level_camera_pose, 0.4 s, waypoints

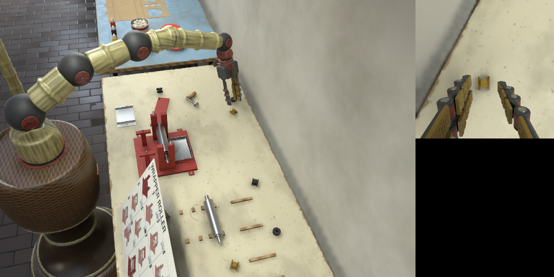R 164 1086 1241, 23 94 -25, -73 0 -68, 42. Base. Camera 1176, 3 74 67, 100 -4 0
R541771560523594475427500432042 B500500500

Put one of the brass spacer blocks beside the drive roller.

R541786561523594475426500432042
